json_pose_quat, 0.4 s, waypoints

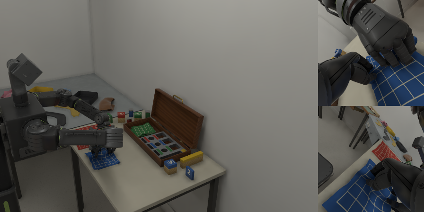R 391 8 32, 0 0 -100, -6 100 0, 2, tips 13 36 103, 17 50 105, 4 50 104, -11 46 102, -23 47 92. L 479 13 33, 0 0 -100, -7 100 0, 1, tips 14 -34 103, 18 -48 105, 3 -46 105, -10 -43 102, -23 -44 92. Base. Camera -118 -1412 1048, 50 75 -42, 84 -55 2
{"right": {"position": [0.391, 0.008, 0.032], "rotation": [0.001, -0.032, 0.999, 0.001], "gripper": 0.002, "thumb": [0.013, 0.036, 0.103], "index": [0.017, 0.050, 0.105], "middle": [0.004, 0.050, 0.104], "ring": [-0.011, 0.046, 0.102], "little": [-0.023, 0.047, 0.092]}, "left": {"position": [0.479, 0.013, 0.033], "rotation": [0.000, -0.034, 0.999, -0.001], "gripper": 0.001, "thumb": [0.014, -0.034, 0.103], "index": [0.018, -0.048, 0.105], "middle": [0.003, -0.046, 0.105], "ring": [-0.010, -0.043, 0.102], "little": [-0.023, -0.044, 0.092]}, "base": [0.000, 0.000, 0.000]}

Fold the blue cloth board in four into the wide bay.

{"right": {"position": [0.393, 0.008, 0.061], "rotation": [0.000, -0.032, 0.999, 0.000], "gripper": 0.000, "thumb": [0.014, 0.047, 0.098], "index": [0.017, 0.042, 0.102], "middle": [0.004, 0.045, 0.103], "ring": [-0.011, 0.045, 0.102]}, "left": {"position": [0.482, 0.012, 0.062], "rotation": [0.001, -0.036, 0.999, -0.001], "gripper": 0.000, "thumb": [0.015, -0.047, 0.098], "index": [0.017, -0.039, 0.102], "middle": [0.004, -0.042, 0.103], "ring": [-0.010, -0.042, 0.102], "little": [-0.023, -0.043, 0.092]}}
